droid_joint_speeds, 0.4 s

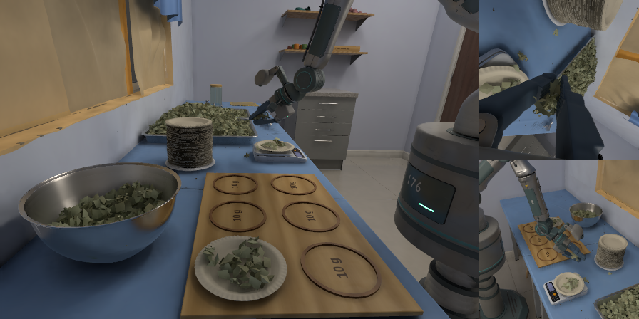R joints 43 43 121 0 -38 90, 508 -441 159, 59 -54 -59, 43 -40 81, 7. Torso joints 221. Base. Camera 617 531 342, -6 -94 -33, -100 5 3

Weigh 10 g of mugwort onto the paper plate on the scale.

[0.28, 0.23, 0.09, -0.01, -0.32, 0.00, 0.90, 0.000, 0.000, 0.000, 0.000]
